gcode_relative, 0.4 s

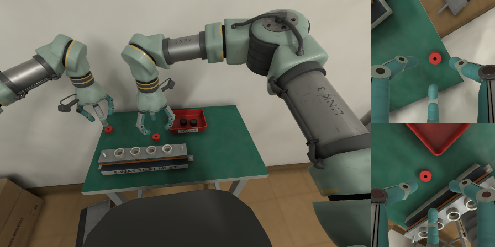R 496 38 99, 0 0 -100, -97 -24 0, 58, tips 0 -37 146, 32 19 147, -32 18 147. L 574 236 83, -1 0 -100, 6 100 0, 57, tips 0 37 146, 32 -18 147, -32 -18 147. Base. Camera 106 -10 502, 68 -10 -72, -14 -99 0

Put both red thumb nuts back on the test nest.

T1 G91 G1 X9.3 Y7.2 Z-31.1 A0.0 B-0.1 C11.5 S57.8
T2 G91 G1 X2.5 Y0.7 Z-16.0 A-0.2 B-0.2 C-0.5 S57.7
